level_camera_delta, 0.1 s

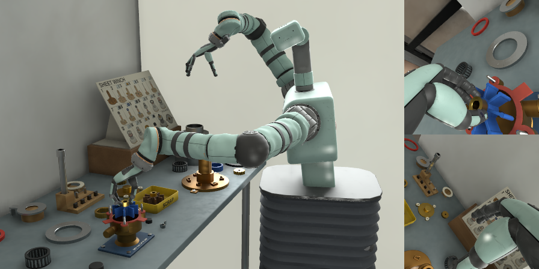R -4 225 1680, 0 100 0, -98 0 20, 81, tips 13 -10 103, 18 89 104, 3 90 105. L -229 532 1254, 0 100 0, 97 0 24, 16, tips 12 -24 104, 18 -53 105, 3 -53 105. Base. Camera 667, 0 26 97, 100 1 0

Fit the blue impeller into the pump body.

R500500500500500500500 L501511500500500500485t501489497i499507498m500504498 B500500500
